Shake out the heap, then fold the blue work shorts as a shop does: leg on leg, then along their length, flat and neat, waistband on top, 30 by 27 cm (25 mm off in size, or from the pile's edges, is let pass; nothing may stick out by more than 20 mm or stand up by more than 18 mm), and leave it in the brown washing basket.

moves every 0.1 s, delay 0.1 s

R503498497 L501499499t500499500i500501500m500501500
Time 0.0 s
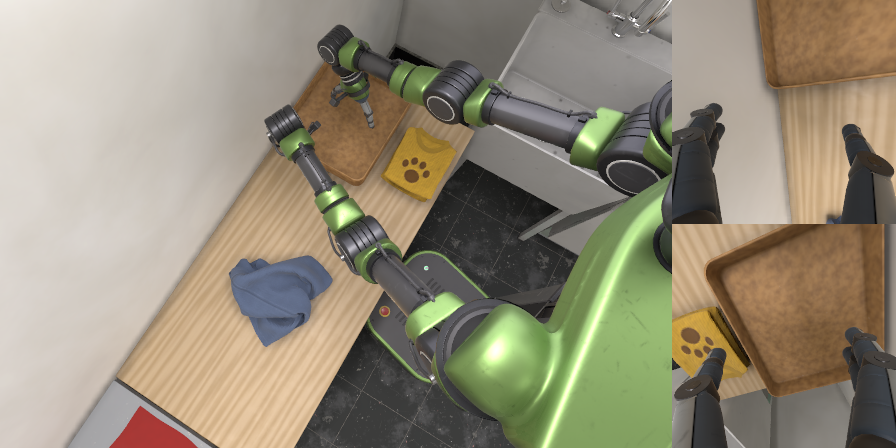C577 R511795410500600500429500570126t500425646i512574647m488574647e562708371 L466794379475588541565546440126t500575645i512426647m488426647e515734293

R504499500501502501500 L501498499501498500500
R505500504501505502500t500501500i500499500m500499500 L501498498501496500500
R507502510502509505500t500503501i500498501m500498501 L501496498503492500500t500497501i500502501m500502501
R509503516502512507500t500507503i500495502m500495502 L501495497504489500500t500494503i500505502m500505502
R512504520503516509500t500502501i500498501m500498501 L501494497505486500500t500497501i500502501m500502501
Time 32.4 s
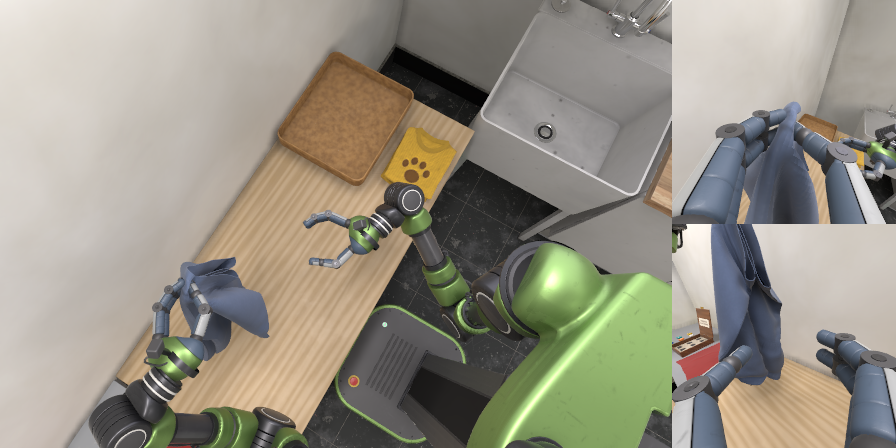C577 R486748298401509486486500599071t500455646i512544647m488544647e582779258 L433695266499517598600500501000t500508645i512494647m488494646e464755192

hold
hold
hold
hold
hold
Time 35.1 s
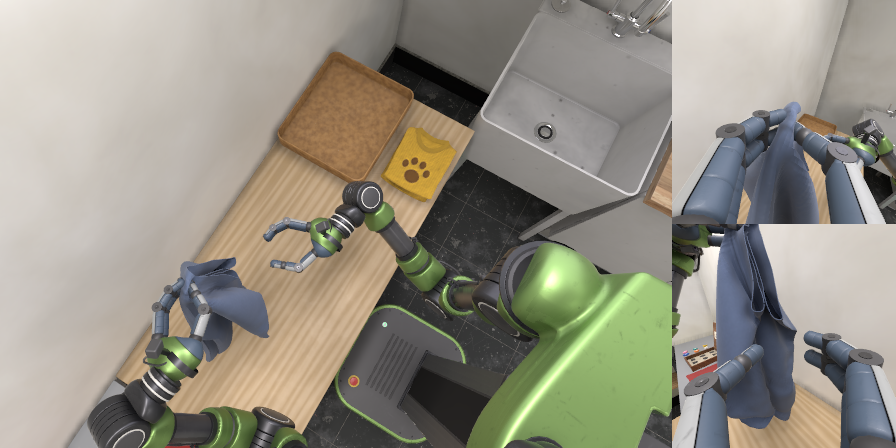C577 R462738291404495473473500596043t500470646i512529647m488529647e569779272 L433695266500517598600500500000t500508645i512494647m488494646e464755192

R477488492499496504500t500505500i500495500m500495500
R486492495t500505499i500496499m500496499
R493496497t500512497i500491498m500491498
Rt500503499i500497499m500497499
Rt500507498i500494499m500494499
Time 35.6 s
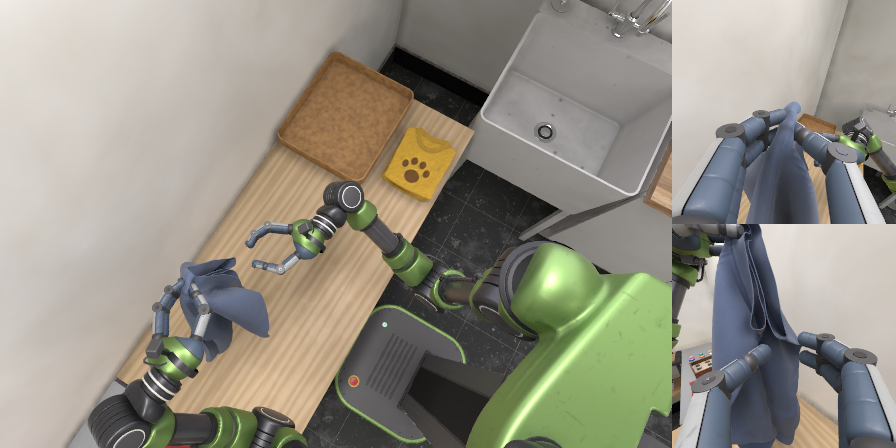C577 R456734289405492469469500595023t500480644i512521645m488521645e564778275 L433695266500517598600500500000t500508645i512494647m488494646e464755192

Rt500495502i500503501m500503501
hold
hold
hold
R498499498t500499500
R494499496
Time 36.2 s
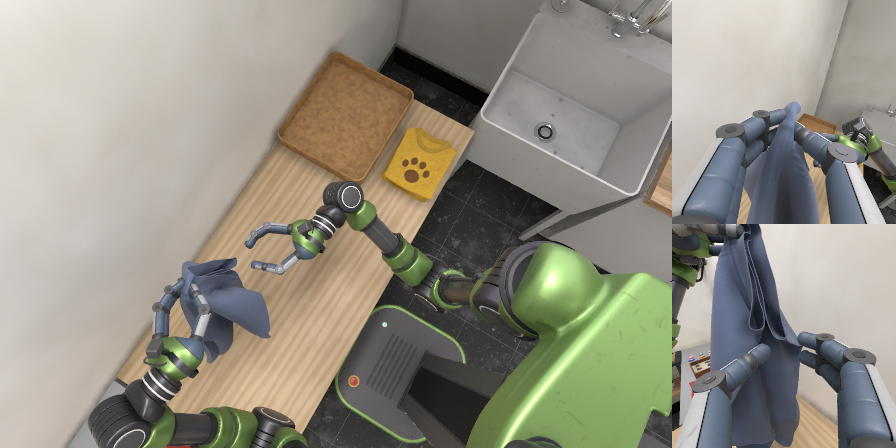C577 R456734289405492469469500595031t500476646i512523646m488523646e564778275 L433695266500517598600500500000t500508645i512494647m488494646e464755192

R488499493
R483499490
R479498489
R477497489
R476497489
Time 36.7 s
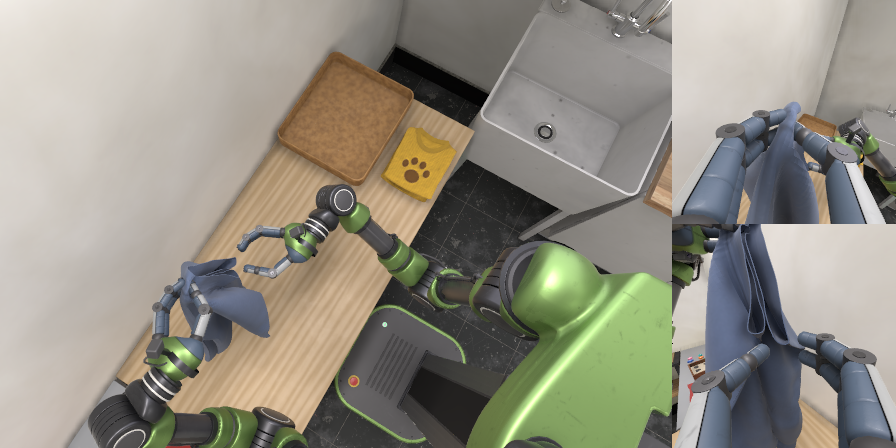C577 R450734286405492469469500595031t500475646i512523646m488523646e561777276 L433695266500517598600500500000t500508645i512494647m488494646e464755192

R477496491
R481495493
R485495495
R491497496
R496498498
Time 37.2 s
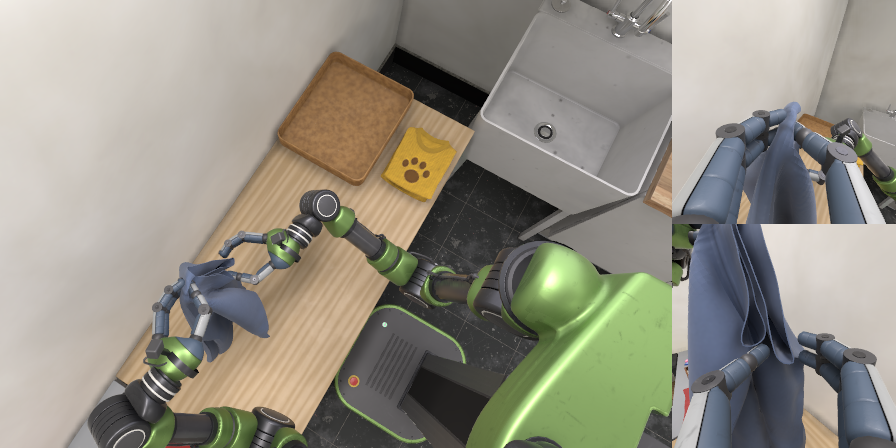C577 R441733283405492469469500595031t500475646i512523646m488523646e556776277 L433695266500517598600500500000t500508645i512494647m488494646e464755192

hold
hold
hold
Rt500506500i500495500m500495500
hold
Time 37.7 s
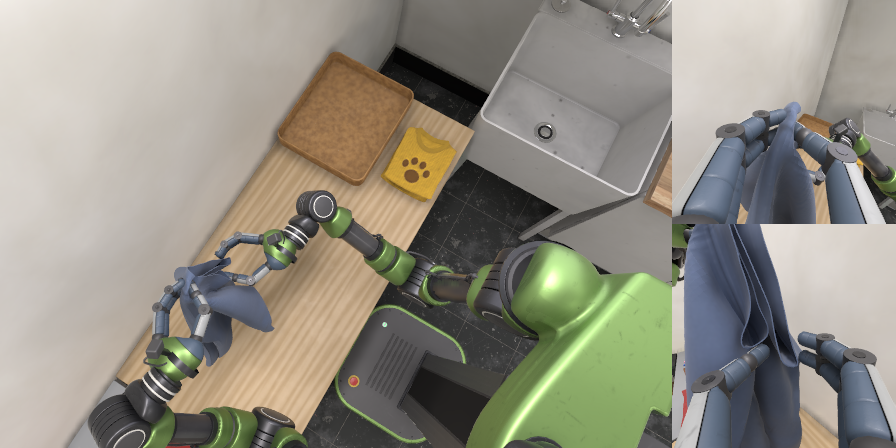C577 R441733283405492469469500595031t500475646i512523646m488523646e555776277 L433695266500517598600500500000t500508645i512494647m488494646e464755192

hold
Rt500506500i500495500m500495500
Rt500505500i500495500m500495500
Rt500505500
Rt500506500i500495500m500495500
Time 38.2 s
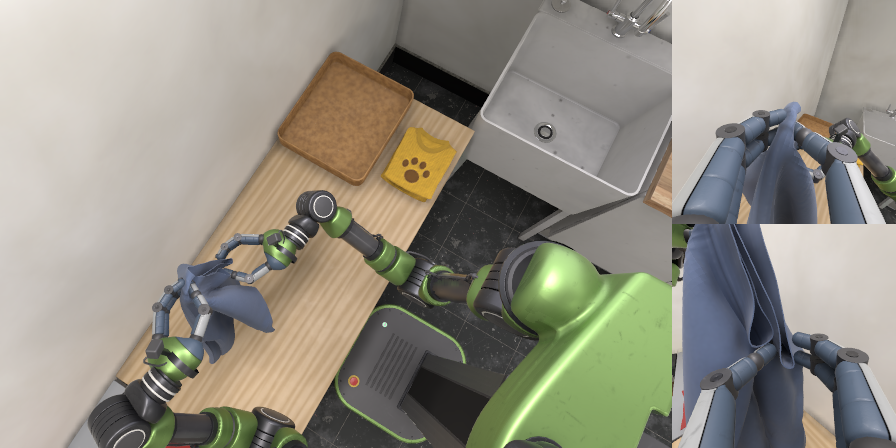C577 R441733283405492469469500595014t500485646i512516646m488516646e555776277 L433695266500517598600500500000t500508645i512494647m488494646e464755192

Rt500506500i500495500m500495500
Rt500506500i500495500m500495500
Rt500506500i500495500m500495500
Rt500506500i500495500m500495500
Rt500506500i500495500m500495500
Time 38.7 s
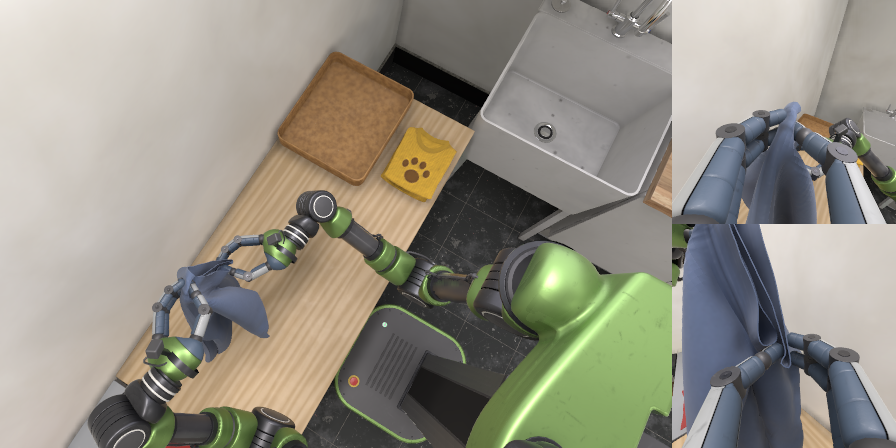C577 R441733283405492469469500595001t500492646i512510647m488510647e555776277 L433695266500517598600500500000t500508645i512494647m488494646e464755192

Rt500507499i500494500m500494499
Rt500503498i500493499m500492499
Rt500502498i500492499
Rt500507497i500495498m500495498
Rt500520491i500487494m500488494
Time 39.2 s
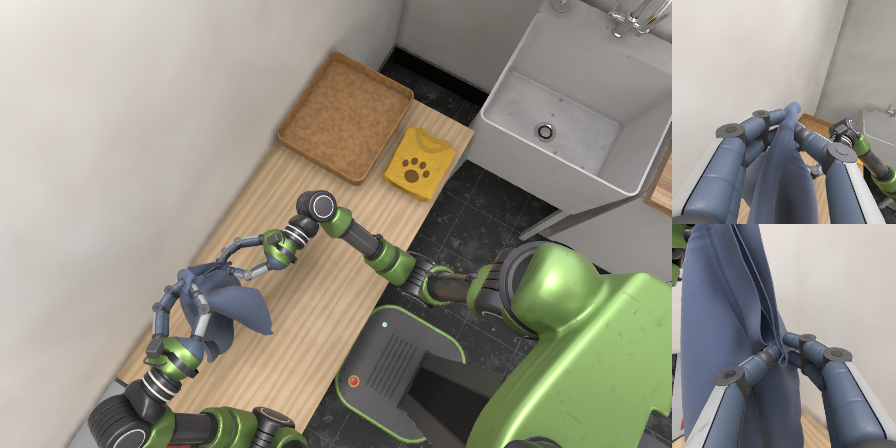C577 R441733283405492469469500595000t500491647i512506648m488507648e555776277 L433695266500517598600500500000t500508645i512494647m488494646e464755192

Rt500530482i500480488m500480488
Rt500534477i500474485m500475485
Rt500533478i500474485
hold
hold
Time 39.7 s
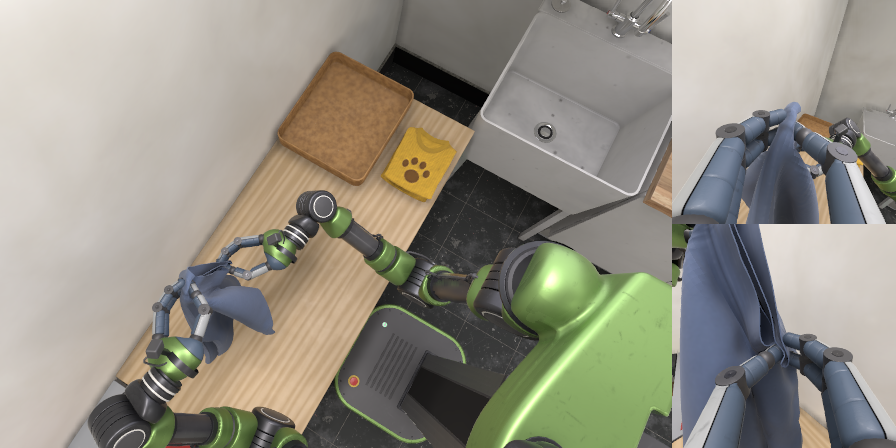C577 R441733283405492469469500595000t500494646i512507648m488506647e555776277 L433695266500517598600500500000t500508645i512494647m488494646e464755192

hold
hold
hold
hold
L501498499
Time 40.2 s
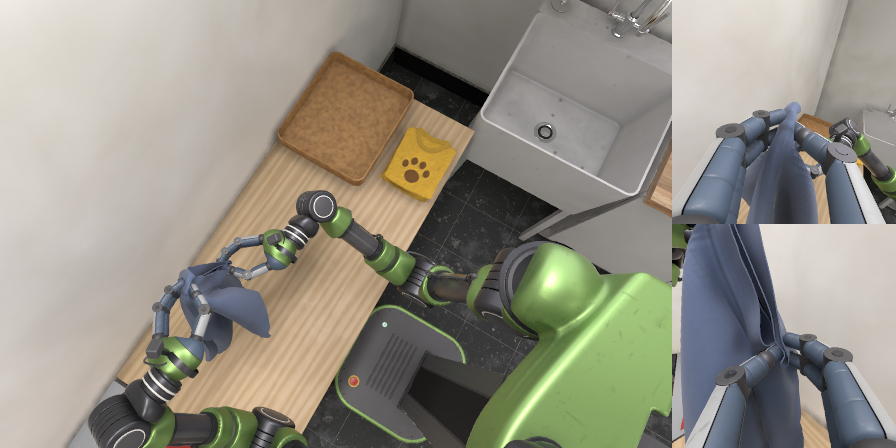C577 R440733283405492469469500595000t500494646i512507648m488506647e555776277 L433695266500517598600500500000t500508645i512494647m488494646e464755192

R501495500e498496501 L501494499e499496500
R501489500e498489501 L501488499e499489500
R501480499e498481501 L502480499e500481500
R502472499e498474501 L502472499e499474501
R502465499e497471502 L502464499e497468502
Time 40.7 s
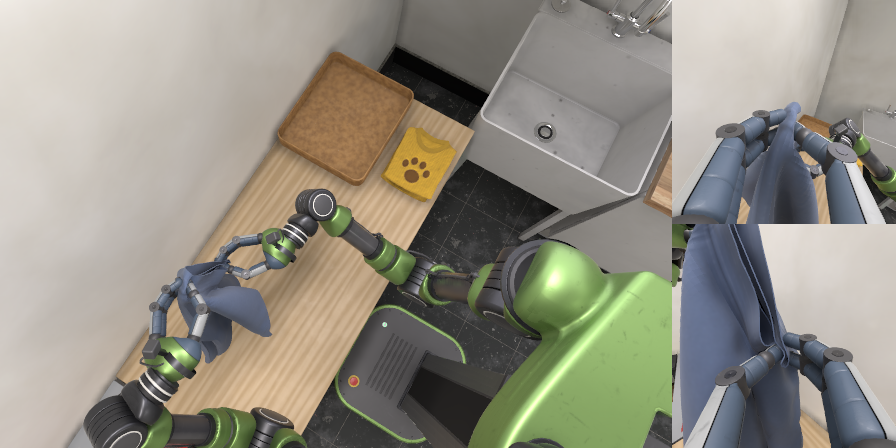C577 R440728283405492469469500595000t500494646i512507648m488506647e555771278 L433691266500517598600500500000t500508645i512494647m488494646e464750192

R502465499e497470502 L502464499e497468501
R501468500e498470502 L502467499e498469501
R501471500e499471501 L501470500e500471500
R501471500e499471501 L501471500e500471500
R502470500e499471501 L501469500e499470501
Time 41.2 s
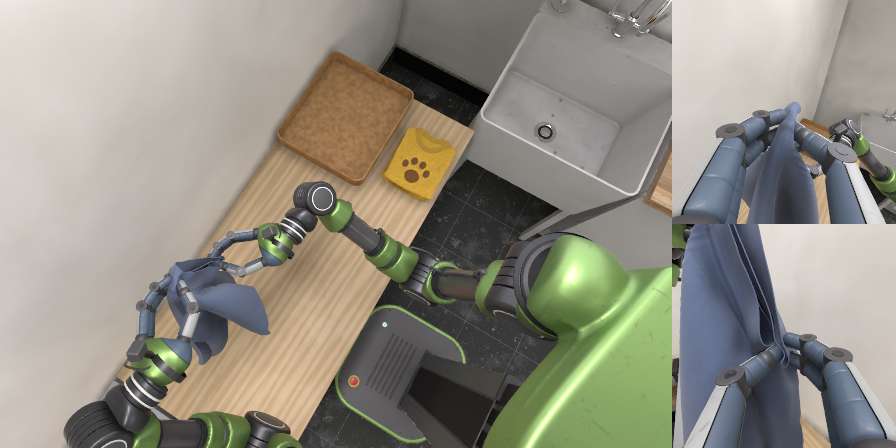C577 R440716283405492469469500595000t500494646i512507648m488506647e555760278 L433678266500517598600500500000t500508645i512494647m488494646e463738192

R502470499e499471501 L502470499e499471500
R502471499e499471501 L502471499e500472500
R502471499e499471501 L502471499e500472500
R501472500e499471501 L502471499e500472500
R501472500e499471501 L502471499e500472500
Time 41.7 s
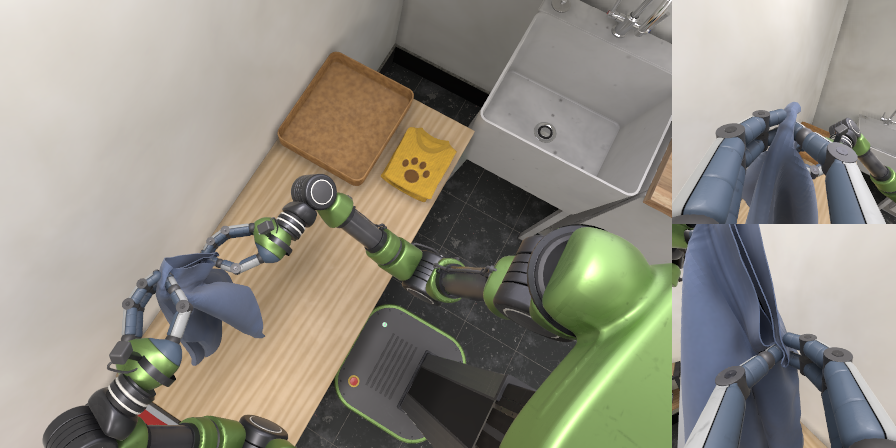C577 R440704283405492469469500595000t500494646i512507648m488506647e555749278 L433667266500517598600500500000t500508645i512494647m488494646e463727192

R501476500e500472500 L502475499e502474499
R502482499e501477499 L501482499e503479499
R502490499 L501489499
hold
hold
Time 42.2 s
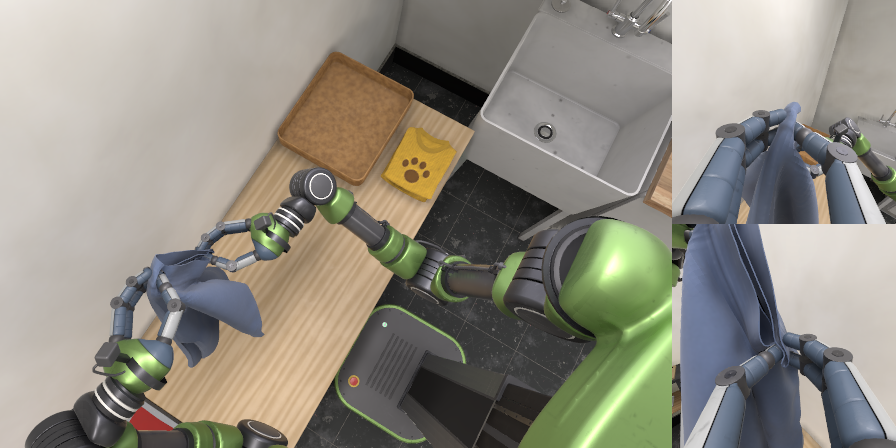C577 R441698282405492469469500595000t500494646i512507648m488506647e555741277 L433661266500517598600500500000t500508645i512494647m488494646e464720192

hold
hold
R501498501503500501500 L502500500
R502496503506501502500 L503502500
R501494505511502502500 L504505500
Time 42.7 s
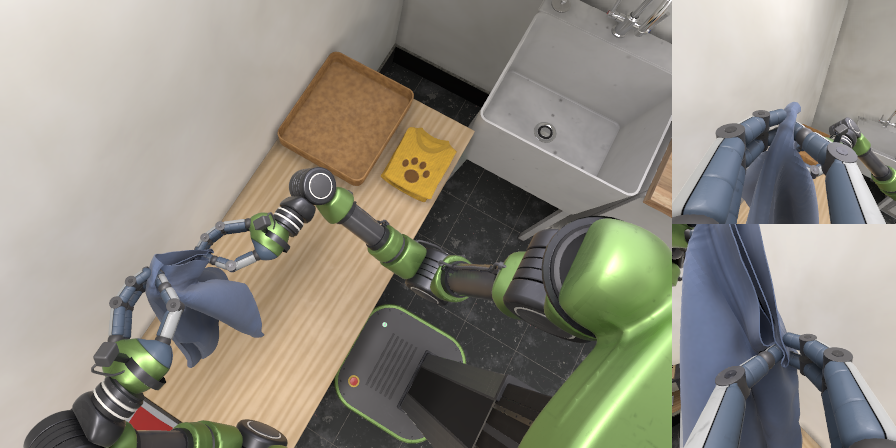C577 R440698283405492469470497595000t500494646i512507648m488506647e555741278 L433661266500517598600500500000t500508645i512494647m488494646e464720192

R501492507515503503500 L504508500500499500500
R500491508519503503500 L504510500
R500490509521504504500m500477487 L504511500
R500490510522504504500 L504511500
R500490510522504504500 L504512500
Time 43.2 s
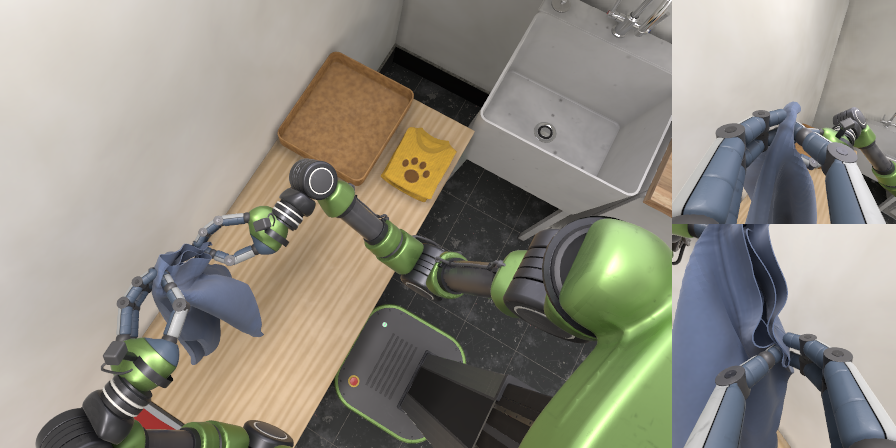C577 R440695286404494472474473593000t500494646i512507648m488506647e552739280 L434665266499517598600500501000t500508645i512494647m488494646e467723191

R500490510523504504500 L504512500
R500490510523505504500 L504512500
R500490510523505504500 L504511500
R501489509523505504500 L504512500500499500500
R500490509523504503500 L504512500
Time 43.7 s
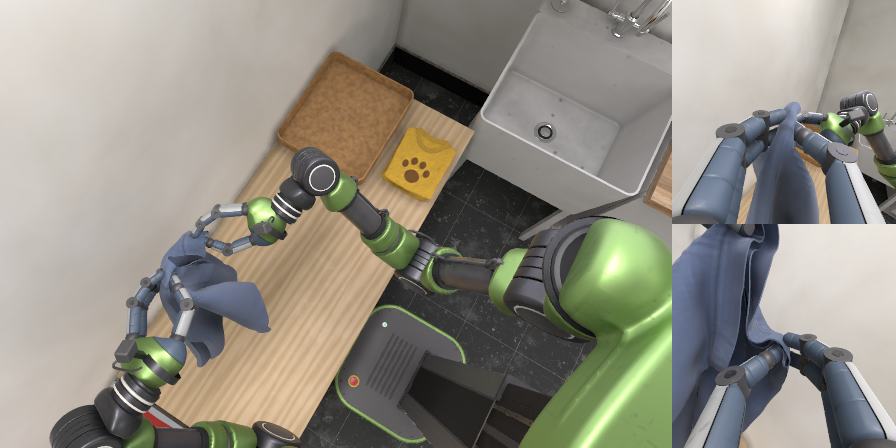C577 R439691290403497477482445582000t500495646i512507648m488506647e548738283 L435670266499517598600500501000t500508645i512494647m488494646e470726190

R501490509523504503500 L503512500
R500490510522504504500 L503512500
R500490510522504504500 L503512500
R500490510522504504500 L504512500
R500490510523504504500 L504512500
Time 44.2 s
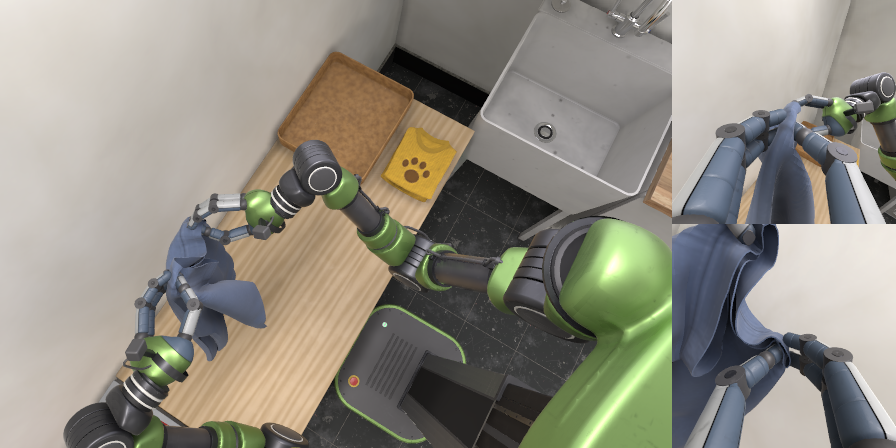C577 R439688295402498481490422562000t500495646i512507648m488506647e545736284 L435675267498517598600500502000t500508645i512494647m488494646e474728188

R500489509523505504500 L504512500500499500500
R500490509523505504500 L504512500
R500490509522505504500 L504512500
R501490509522504504500 L504512500
R500490510522504504500 L504511500
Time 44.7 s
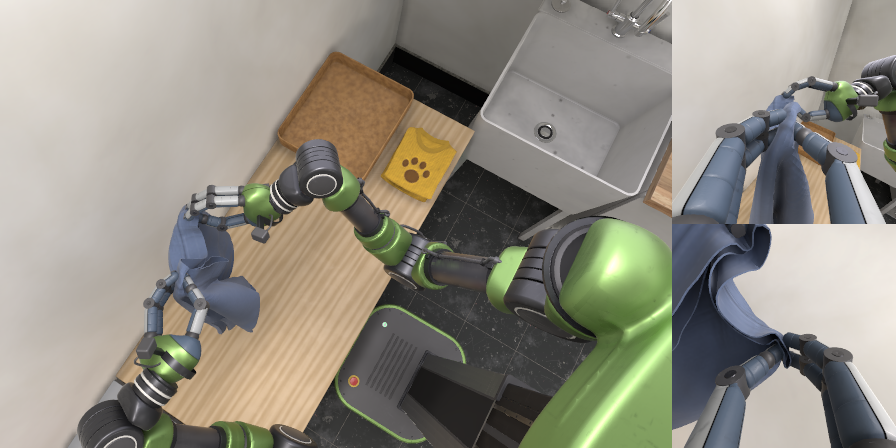C577 R438684299401497486498407536000t500495646i512507648m488506647e542735285 L436680267497517599600500503000t500508645i512494647m488494646e478731187

R500490510523504504500 L503512500
R500491509522504504500 L503512500
R501491508520504504500 L503511500500499501500
R501493507517504503500 L503509500
R501494506513503502500 L503506500
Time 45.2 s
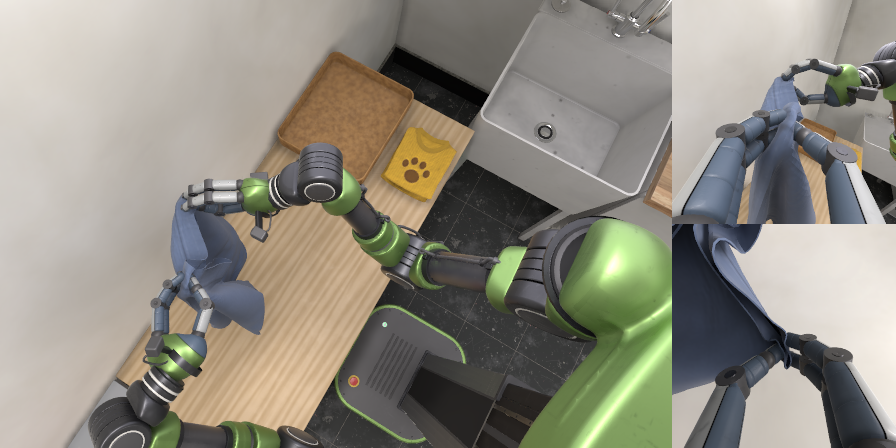C577 R437681302401495490504400509000t500495646i512507648m488506647e541734284 L437685267496517598600500504000t500508645i512494647m488494646e481733186

R501495503509502502500 L503504499
hold
L502500499
R501499500
hold
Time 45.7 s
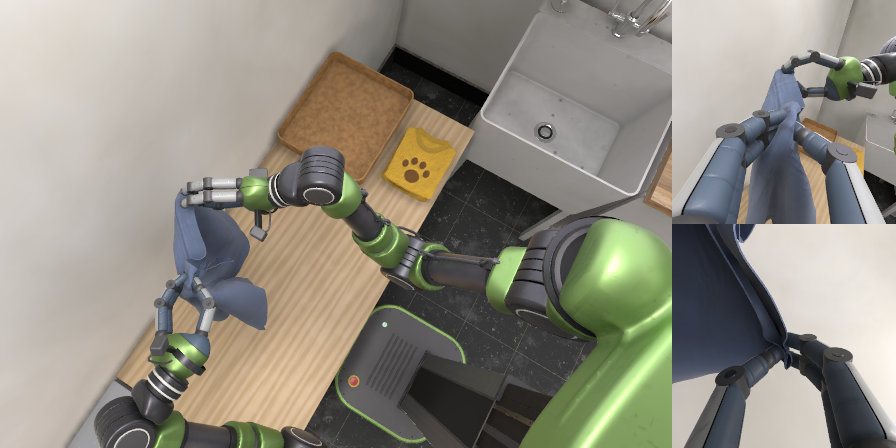C577 R437680303401494491506400501000t500495646i512507648m488506647e540734284 L437686267496517598600500504000t500508645i512494647m488494646e482733186

hold
hold
R502499500
hold
hold
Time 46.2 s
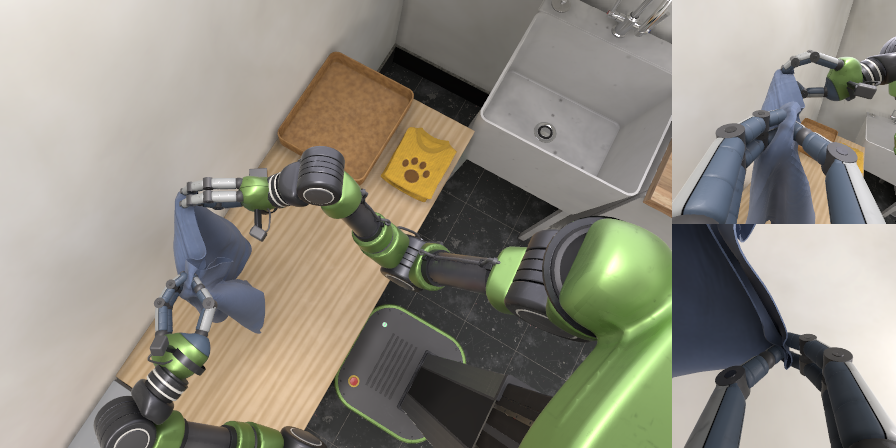C577 R437680303401494491506400501000t500495646i512507648m488506647e540734284 L437686267496517598600500504000t500508645i512494647m488494646e482733186

hold
hold
hold
hold
hold
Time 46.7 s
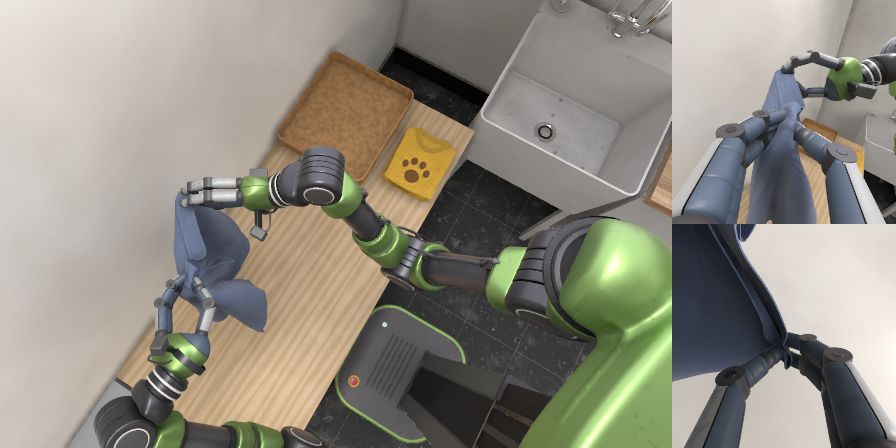C577 R437680303401494491506400501000t500495646i512507648m488506647e540734284 L437686268496517598600500504000t500508645i512494647m488494646e482733186

hold
hold
hold
hold
hold
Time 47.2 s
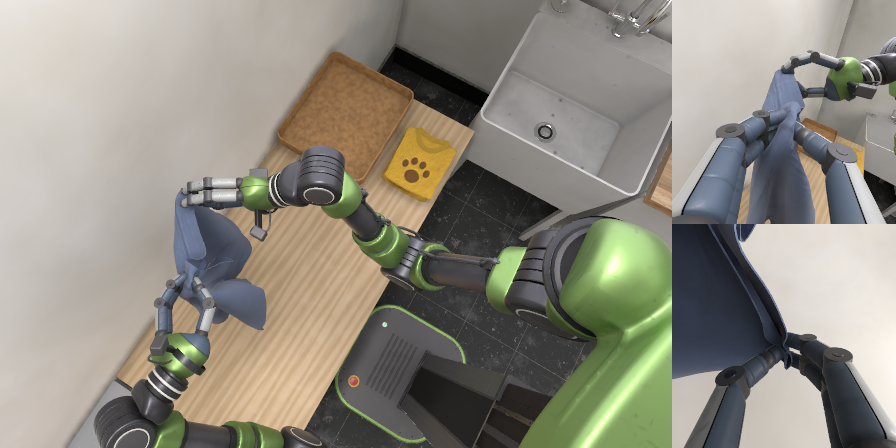C577 R437680303401494491506400501000t500495646i512507648m488506647e540734284 L437686268496517598600500504000t500508645i512494647m488494646e482733186

hold
hold
hold
hold
hold
hold
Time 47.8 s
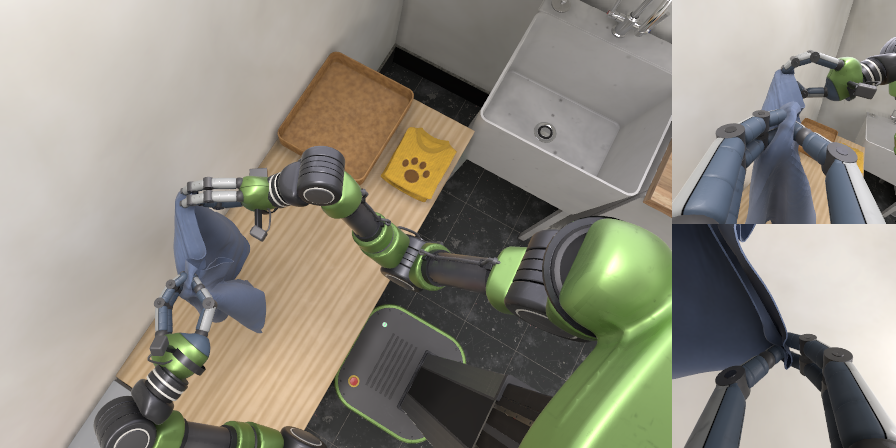C577 R437680303401494491506400501000t500495646i512507648m488506647e540734284 L437686268496517598600500504000t500508645i512494647m488494646e482733186

hold
hold
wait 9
Lt500472482i500522488m500522488
Lt500486491i500509494m500509494
Lt500509499i500488500m500488500
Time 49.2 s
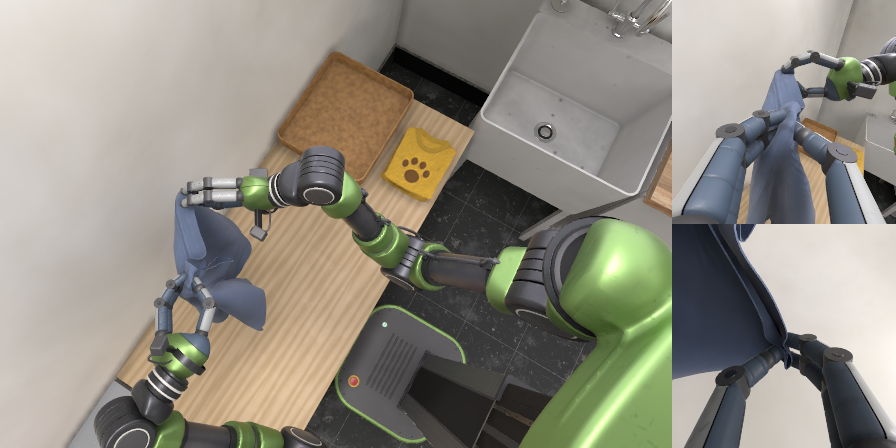C577 R437680303401494491506400501000t500495646i512507648m488506647e540734284 L437686267496517598600500504000t500508645i512494646m488494646e482733186

Lt500523500i500477500m500477500
Lt500526501i500474501m500476500
Lt500521501m500481500
Lt500507500i500492500m500492500
Li500499500m500499500
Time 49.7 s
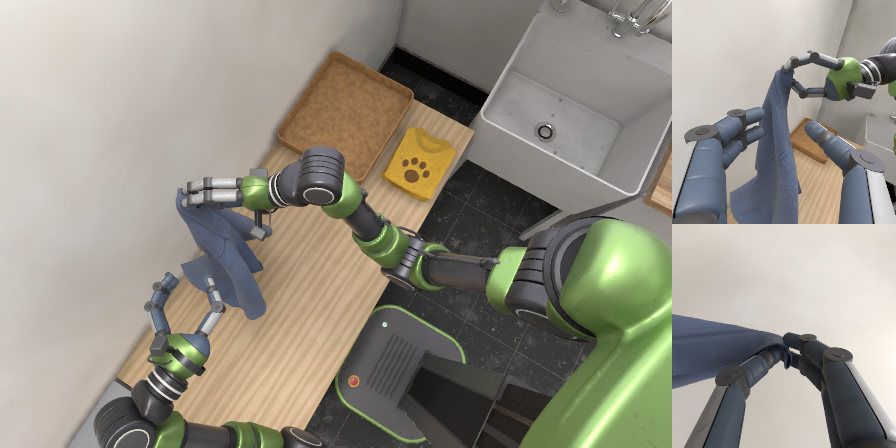C577 R437681303401494491506400501000t500495646i512507648m488506647e540734284 L437686267496517598600500504049t500534645i512468647m488468646e482733186

Lt500498500
Lt500498500
hold
hold
hold
